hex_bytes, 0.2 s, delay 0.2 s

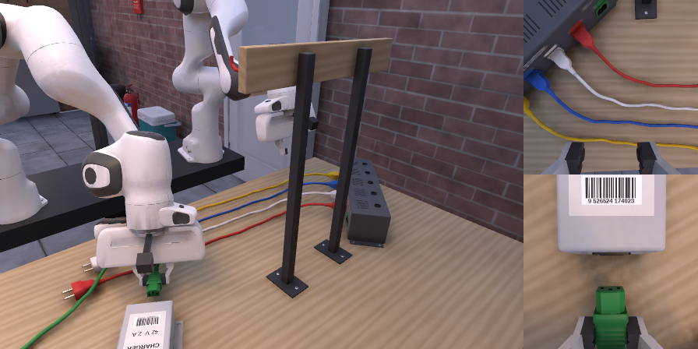R -194 490 517, 6 94 -34, -99 0 -17, 26. L 98 364 912, 20 95 -24, -78 0 -63, 48. Camera 535, 2 44 90, 100 -4 0

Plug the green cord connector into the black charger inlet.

8167FE80F800800800FFF800801800800800800674
